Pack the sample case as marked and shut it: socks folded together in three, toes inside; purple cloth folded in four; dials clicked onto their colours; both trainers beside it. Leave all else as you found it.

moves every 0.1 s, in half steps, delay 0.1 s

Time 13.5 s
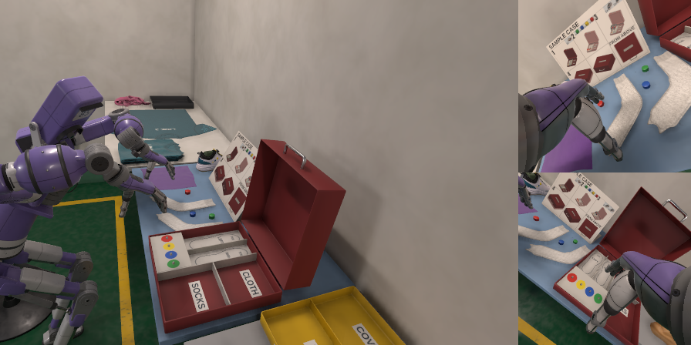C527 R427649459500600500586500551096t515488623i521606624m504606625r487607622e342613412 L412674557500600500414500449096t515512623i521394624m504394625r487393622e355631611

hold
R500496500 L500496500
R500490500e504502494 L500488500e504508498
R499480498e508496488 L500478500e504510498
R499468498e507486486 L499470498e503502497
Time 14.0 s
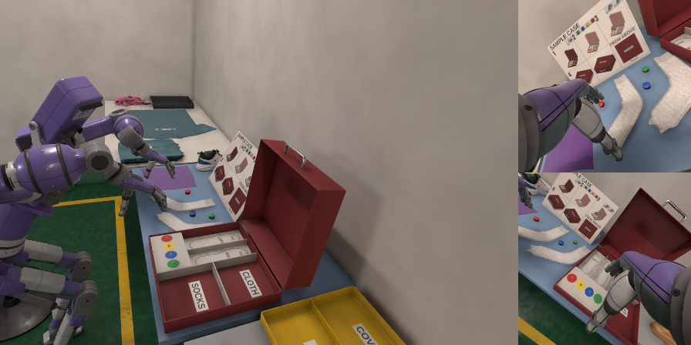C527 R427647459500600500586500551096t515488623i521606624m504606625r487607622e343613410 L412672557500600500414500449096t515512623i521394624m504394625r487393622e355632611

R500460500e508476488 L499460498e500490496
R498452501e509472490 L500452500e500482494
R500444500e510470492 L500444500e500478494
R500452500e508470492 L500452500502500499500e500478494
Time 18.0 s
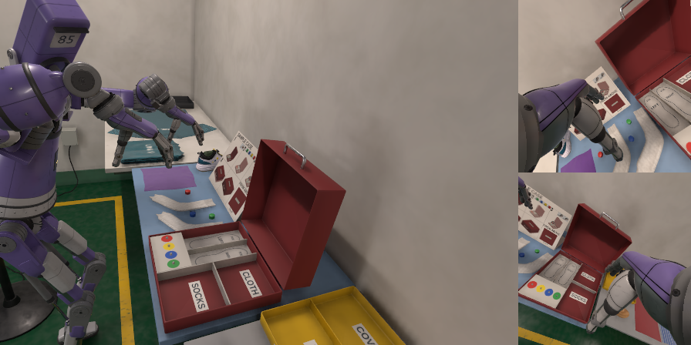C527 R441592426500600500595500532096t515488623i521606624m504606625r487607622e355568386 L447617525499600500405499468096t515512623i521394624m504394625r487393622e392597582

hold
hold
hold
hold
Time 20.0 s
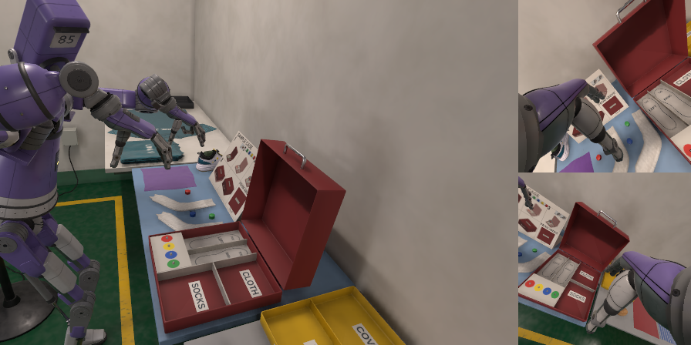C527 R440591425500600500595500531096t515488623i521606624m504606625r487607622e355568385 L447617524500600500405500469096t515512623i523394624m506394625r490460567e395597580

Ri501500500m501500500r500475500
Ri502500500m502500500r501445484
Ri502500500r502442458
Rr502465447
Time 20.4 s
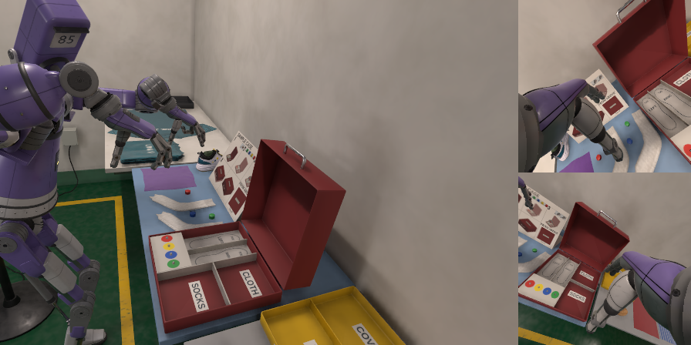C527 R440591425500600500595500531096t515488623i523605624m505606625r488562613e355568385 L447617524500600500405500469096t515512623i523394624m506394625r490460566e395597580

Rr501491466
Rr501499486
Rr501500496
R502504504t500503501i500494501m500497500 L498502501t500497501i500506501m500503500
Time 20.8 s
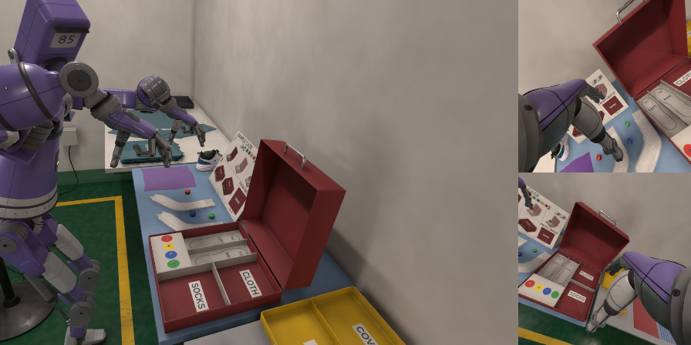C527 R440591425500600500595500531096t515488623i523606624m506606625r490540567e355568385 L447617524500600500405500469096t515512623i523394624m506394625r490460566e395597580

R508520520t500509501i500488501m500491500r500500499 L494512502500504500500t500491501i500512501m500509500
R517538541t500512501i501486501m500488500 L491524504500510500500t500488501i501514501m500512500e490504524
R525556559499502503500t500512500i501488500m500488500 L486538508500514500500t500488500i501512500m500512500e484502535
R530568572t500511500i500489500m500488500 L482546510500518500500t500489500i500511500m500512500e480514541
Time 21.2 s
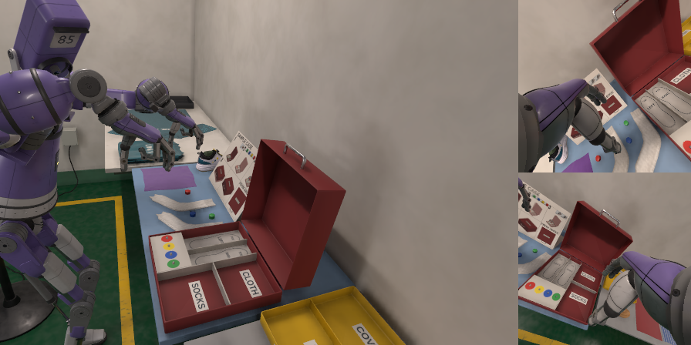C527 R443599432499600500595501530076t515500624i524590626m506594625r490540566e360569385 L445621524500600500403500475077t515500624i524410626m506406625r490460566e393598584

R532574578t500513500i500489500m500488500 L479552511500522500500t500487500i500511500m500512500
R532574578t500514500i500489500m500488500 L479556511500522500500t500486500i500511500m500512500
R532572578500502500500t500512500i500490500m501488500 L477556512499522498500t500488500i500510500m500512500
R533574575t500509500i500494500m501493500e612648529 L477556512500522500500t500491500i500505500m500507500
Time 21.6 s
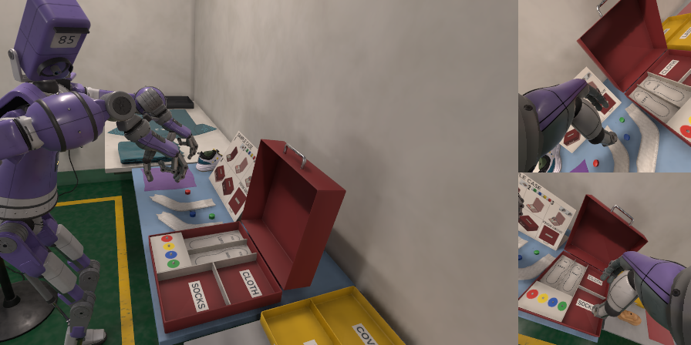C527 R450614448498600499596502529046t515516624i524576626m506578625r490540566e378582387 L440633527501600500400501490046t515484624i524424626m506422625r490460566e388605592

R533574575501502502500t500502500i500497500m500495500e606654551 L479556511500522500500t500498500i500503500m500505500
R534572577t500502500m500497500 L478556509498522501500t500498500m500503500
R533572579498502501500t500503499i500497499m500497499r500500499 L477556512497522499500t500497499i500504499m500503499r500500499e461542531
R531574580t501511498i499494499m500494499r500500497 L475556513500522500500t501488498i499507499m500506499r500500497
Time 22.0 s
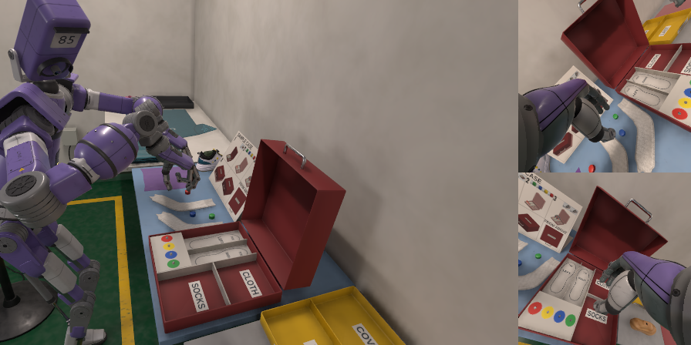C527 R457630464497600500596503528037t515521624i524572625m506573625r490540566e397609398 L436645529501600500400501507037t515479624i524428625m506427625r490460566e381613599

R531574578498502501500t500502500i500499500m500499500r500499500 L477556512500522500500t500498500i500501500m500501500r499500500
R532574576t500498501i500503501m500501501r500500501 L479556511500524500500t500503501i500497501m501499501
R532574576t499495501 L479556511499522498500
R532576578500500500500 L477558512499522498500i500498500
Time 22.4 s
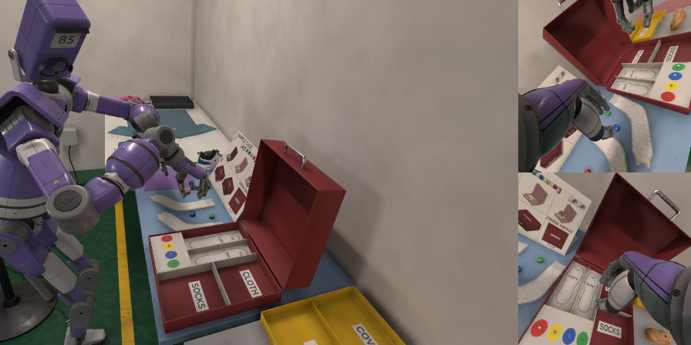C527 R463645481496600499596504527034t515523624i524572626m507572625r490540566e406622413 L431656531501600500403501523035t515478624i524428626m507428625r490460566e373619605

R532574576498502501500t500499500 L477556512500522500500m500499500
R532574578 L477556512500522500500
R534574577500502500500 L477556512500522500500
R534576577 L477558512498522501500e465508521
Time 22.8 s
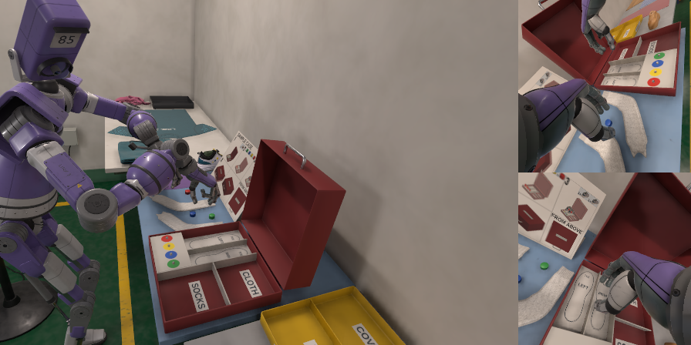C527 R469659495495600498596505526036t515522624i524573626m507572626r490540566e410630425 L427667533502600500407502536036t515479625i524428625m507428625r490460566e367622608

R534574577500502500500 L477556512497522499500
R532574576 L477554512499522498500
R532574576500502500500 L477554512500522500500
R533572573 L480550510500520500500
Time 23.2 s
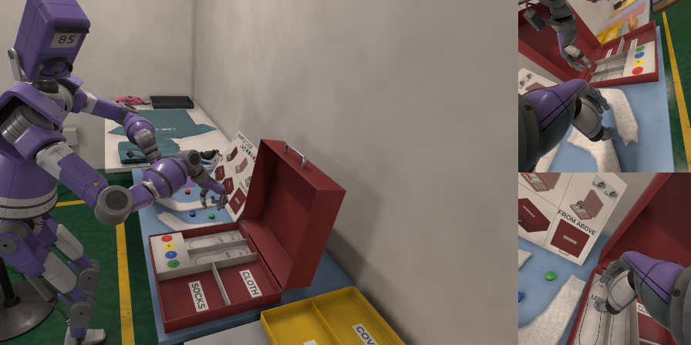C527 R477676513493600498597507524036t515522624i524573626m507572626r490540566e414637446 L421680536502600499415502553036t515479625i524428625m507427625r490460566e358625612

R529560559 L486538508500516500500
R520546544500500500500 L489528505500510500500
R511524521 L494514502
L498504501500502500500
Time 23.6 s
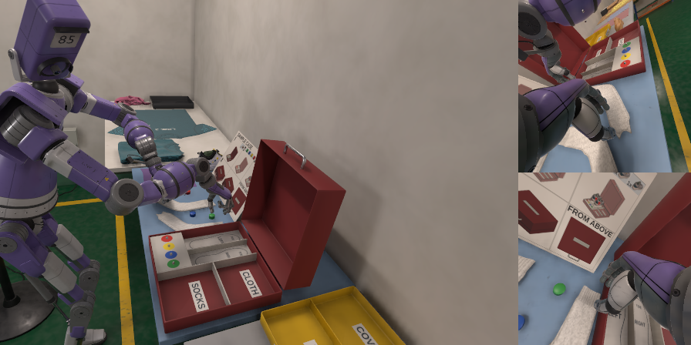C527 R481686523493600498597508524036t515522624i524573626m507572626r490540566e414638458 L419686537502600499420502560036t515479625i524428625m507427625r490460566e356626613

hold
hold
L500500500
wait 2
R504524505502494499500 L501524497500498500500
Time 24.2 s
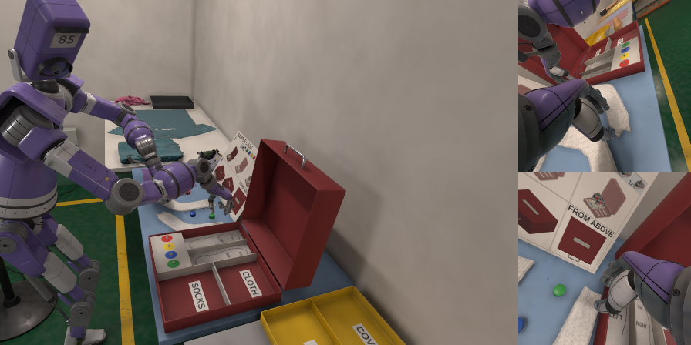C527 R481686523493600498597507524036t515522624i524573626m507572626r490540566e414638458 L419686537502600499420502560036t515479625i524428625m507427625r490460566e356626613

R506548508502488499500 L502548495500496500500
R506562510501484502500 L501562493500494500500
R508556510500484500500 L502556495
R505544507502490499500e500500511 L501544497
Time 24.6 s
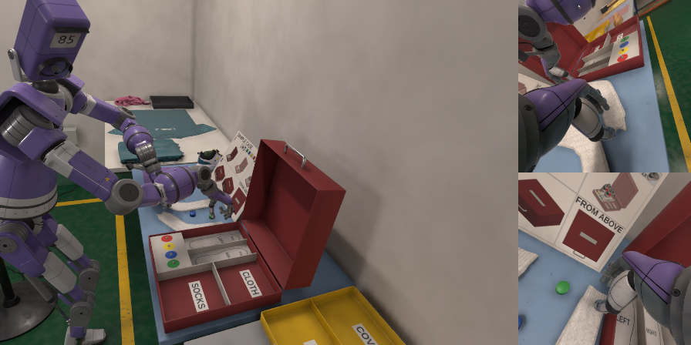C527 R482696524493600498594508532036t515522624i524573626m507572626r490540566e413640461 L419696536502600499418502558036t515479625i524428625m507427625r490460566e355632610

R501530502 L500530500
R501520497 L500522500500498500500
R500520500500500500500 L500520500
R500514500 L500512500
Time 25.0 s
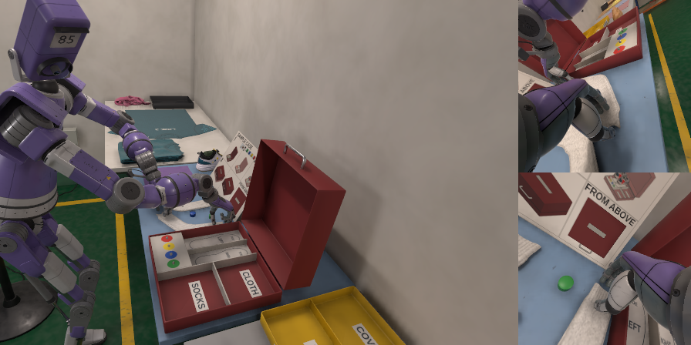C527 R482702525493600498593507535036t515522624i524573626m507572626r490540566e413640462 L419702536502600499418502557036t515479625i524428625m507427625r490460566e355634608

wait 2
Ri500501500m500501500
L500504500
L500506500
R500500500500500500500i501501500 L500500500
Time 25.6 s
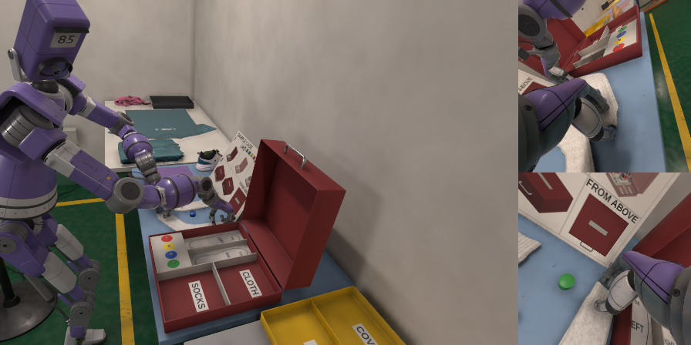C527 R483703525494600498593507535036t515522624i523572626m506572625r490540566e413640462 L419703536502600499418502557037t515479625i524428625m507428625r490460566e354635608

hold
hold
Lm499500500
hold
hold
L501502502
hold
L500502500m501500500
Lt499500500
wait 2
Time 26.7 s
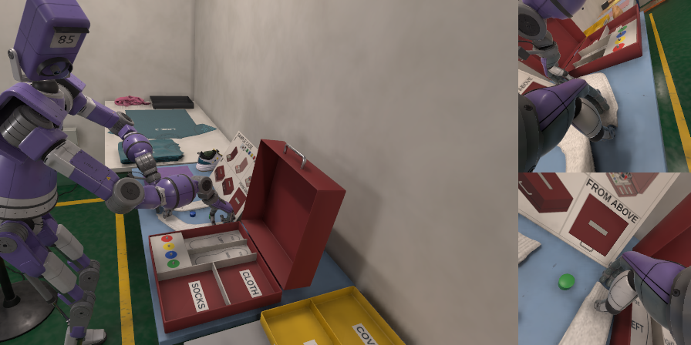C527 R483703525494600498593507535036t515522624i524573625m506572625r490540566e413640462 L419703536502600499418502557036t515479625i524428625m507428625r490460566e354635608

Rt500505500i500495500m500495500 L502502499t500494500i500505500m500505500
R497500499 L504502498
R496500500t500505500i499494500m500495500 L504502498i500505500m500505500
R495500498t500504500i499494500m500495500 L505504496t500495500i500505500m500505500
R492502497t500504500i500494500m500495500 L507504495t500495500i500505500m500505500
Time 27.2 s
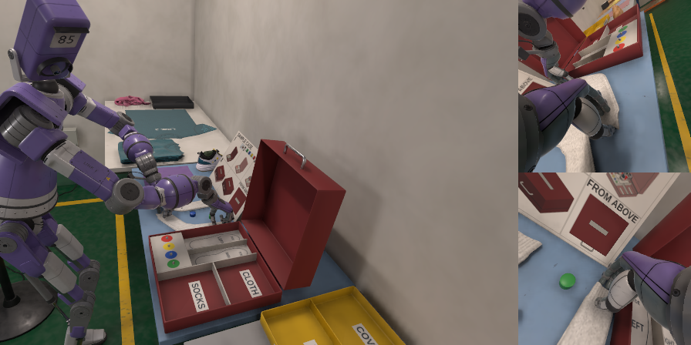C527 R482703525494600498593507535023t515527624i523566626m506566626r490540566e412641462 L420703536502600499418502557025t515473625i524434625m507434625r490460566e355635607

R492506497t500504500i500494500m500494500 L507504495t500495500i500505500m500505500
R492506497t500504500i500494500m500494500 L507504495t500494500i500505500m500505500
R490508498t500504500i500494500m500494500 L508504494t500494500i500505500m500505500
R490508496t500504500i500494500m500494500 L508504494t500494499i500505500m500505500
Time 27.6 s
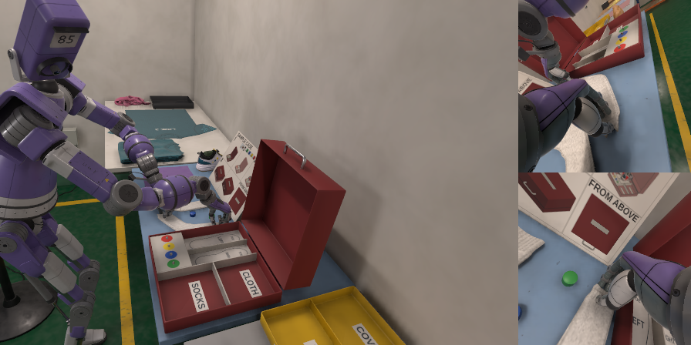C527 R480703525494600499593506536011t515532624i524558626m506558626r490540566e412642460 L422703535502600499418502557012t515468625i524441625m507441625r490460566e357635606

R490508498t500504500i500494500m500494500 L507504495t500493499i500505500m500505500
R492506497t500504500i500494500m500494500 L505504496i500505500m500505500
R492508497t500505500i500494499m500494500 L505504496t500496500i500505500m500504500
R492508497t500505500i500494498m500494499 Lt500496500i500505500m500504500
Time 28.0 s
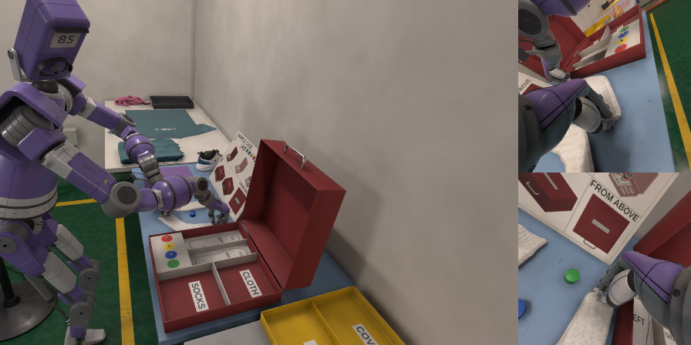C527 R479703524494600499593506535001t515536625i524552626m507552626r490540566e411642459 L423703534502600499418502557000t515462624i524447625m507447625r490460566e357635606

Rt500506500 L502506499t500496500i500505499m500504500
Rt500503499i499499500m500498499 Lt500494500m500505500
Rt501512496i498495498m499493497r500500499 Lm500503500
Rt502520492i496490496m498489494r500500497 Lt500488496i498505499m499504498r501500499
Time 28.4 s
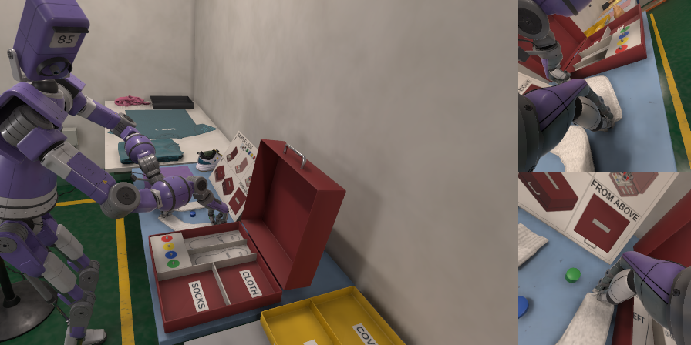C527 R479703524494600499593506535000t515537625i524550626m507550626r490540566e411642459 L423703534502600499418503557000t515462626i524451625m507450626r490460566e358635605

Rt502525490i496488495m498487493 Lt501480492i497509497m499508495r501500497
Rr500500497 Lt502474489i496511495m498511494
R499506498r500500497 Lr500500497
R497500499 L497500499r500500497
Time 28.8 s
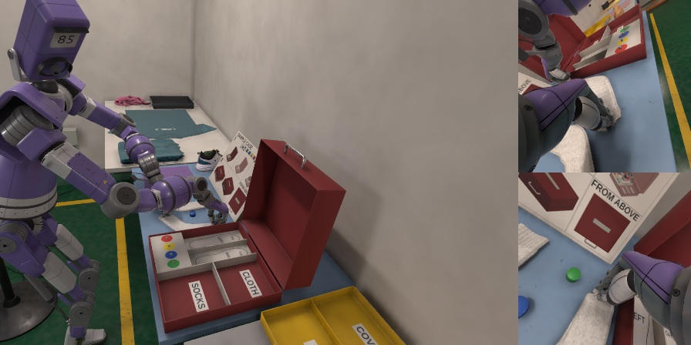C527 R478703524494600499593506535000t515538625i523549625m506549626r490541562e411642459 L423703534502600499418502557000t514458624i522453624m502452625r490460563e358636605

R492482497r500500497 L493480499r500500497
R486458497 L488456496t504479491r500500497
R481436497r500501497 L484436494i498511495r500500497
R479430496 L482430492
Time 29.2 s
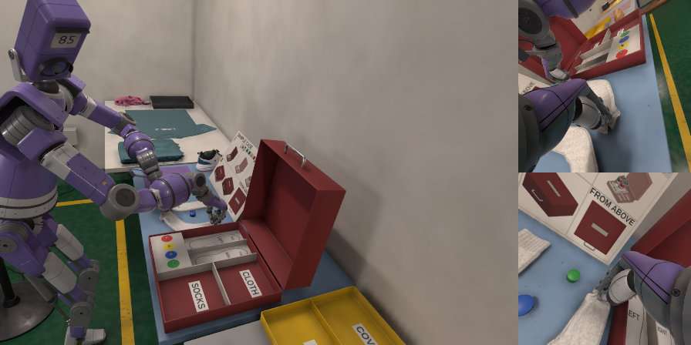C527 R476695524494600499593506535000t515538625i523549625m506549625r490541558e411642455 L421695533502600499418502557000t514454623i523451625m503455623r490460559e357633608

R481436497r500501498 L484434492m502505497r500499498
R486452497r500501499 L487452495498502501500i496510496
R493472499r500501499 L494474496r500499499
R497492499 L497492499500500500500t500502501i499499500m501496501r499498500
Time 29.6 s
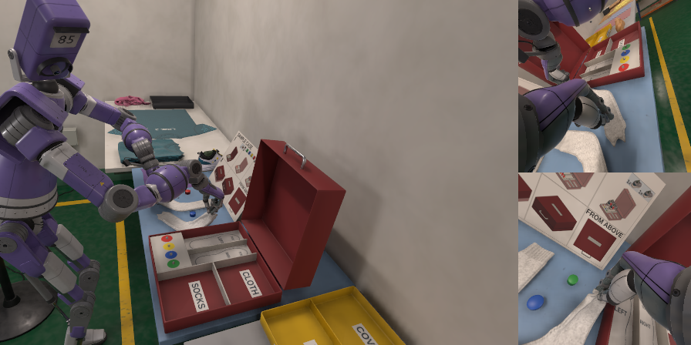C527 R473685523494600499593506535000t515538625i524549625m506547625r490542556e412640451 L418685532502600498418503557000t515452623i525452625m505455624r490459557e357630610

Lt500503501m501496501r500499503
Lt500502500r500501505
Lt500498499i498502499m501499500
Lt499499499i499501499m500498501r500500501
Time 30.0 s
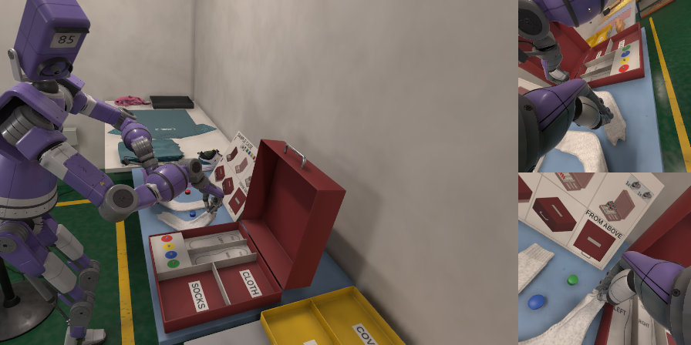C527 R473685523494600498593507535000t515538625i524549625m506547625r490543556e412640451 L418685532502600498418503557000t516454623i524450625m506454623r490459561e357630610

Lt499502500i500499500m500496502
Lt498502500r500500501
Lt498502500m499496502
Li501499500
Lt498501499
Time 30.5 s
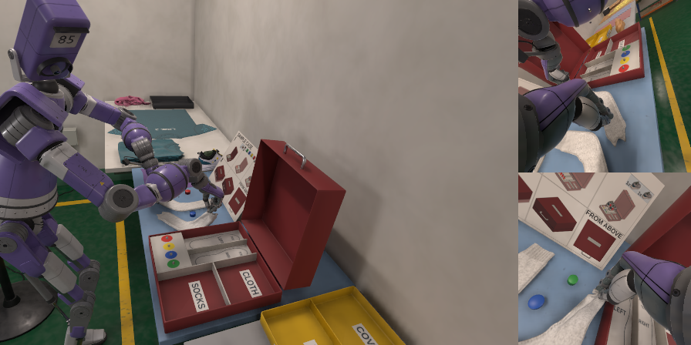C527 R473685523494600498593507535000t514541624i524550626m505544623r490543556e412640451 L418685532502600498418503557000t515455623i524451625m505453624r490459562e357630610

Lr500500499
hold
Lt499502500i501498501m499496502
Lr500500499
Li501497501m499495502
Lt499502500
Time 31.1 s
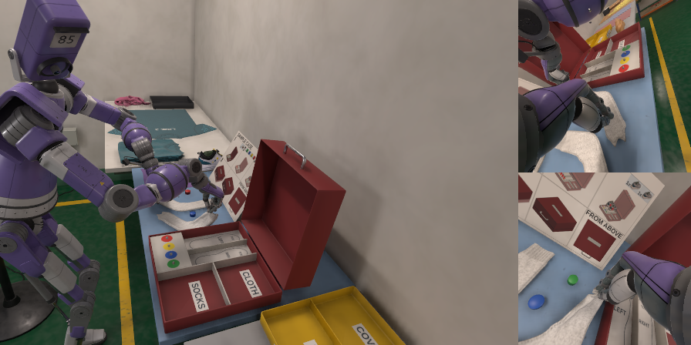C527 R473685523494600498593507535000t514541624i524550626m505544623r490543556e412640451 L418685532502600498418503557000t515455621i526450626m504453624r490459561e357630610

hold
hold
Lt500496498i499503498m500502499
Lt501488496i497508497m500507497r500499499
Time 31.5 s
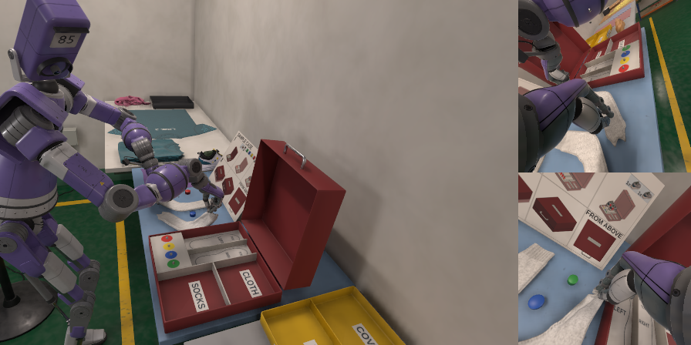C527 R473685523494600498593507535000t514541624i524550626m505544623r490543556e412640451 L418685532502600498418503557000t514456621i526448626m503448625r490459561e357630610

Lt502484494i497508496m500508496r500499498
Lt501494499i499503499m501503499r500499497
Lt500505501i500499500m502498501
hold
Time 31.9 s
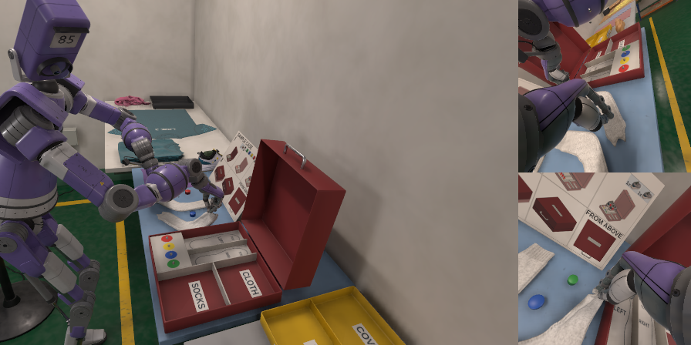C527 R473685523494600498593507535000t515541624i524550626m505544623r490543556e412640451 L418685532502600498418503557000t515452621i526449625m503451625r490458558e357630610

Lt499504501i499500500r500500501
hold
Lr500501502
Lt499503501
hold
Lr500500501
